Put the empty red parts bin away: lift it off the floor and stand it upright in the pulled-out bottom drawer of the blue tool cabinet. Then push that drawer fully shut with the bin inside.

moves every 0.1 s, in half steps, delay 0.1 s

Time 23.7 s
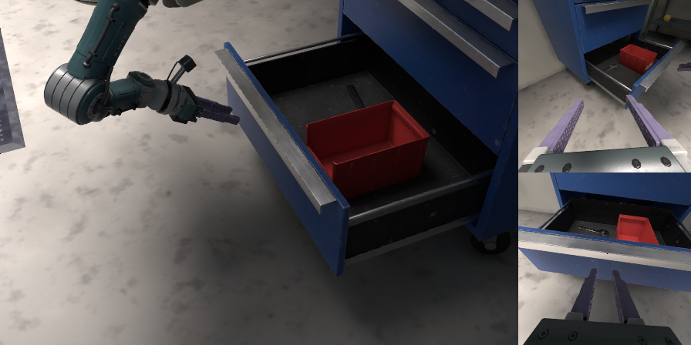C543 R479706518575557533540500409019e419644454 L451676629578554467466492406080e387650596

R534504511500504500500
R526500508
R520500508
R516500506
R514500506
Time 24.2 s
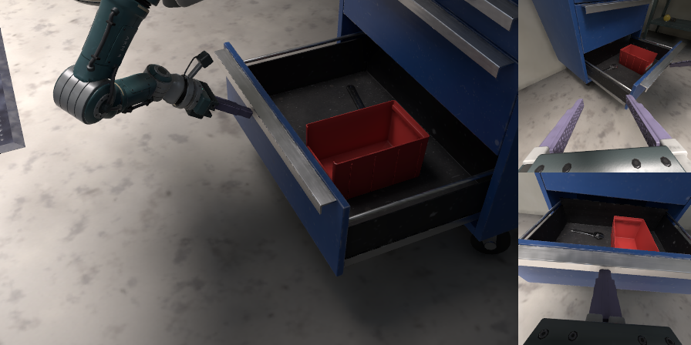C543 R486707520576558531538500407000e421647457 L451676629578554467466492406080e387650596

R518500508
R522500508
hold
hold
hold
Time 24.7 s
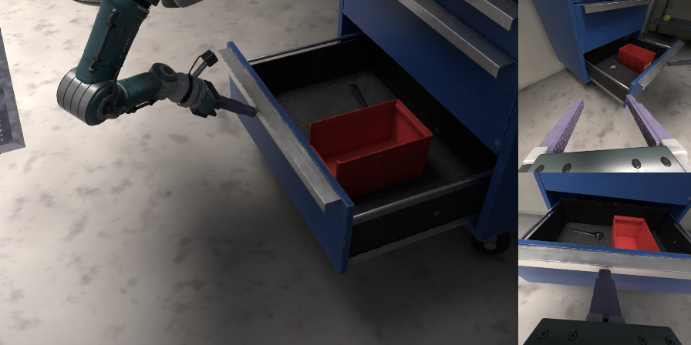C543 R488707521576558531538500407000e422648458 L451676629578554467466492406080e387650596

R506498502
hold
hold
R514498506
R522498508
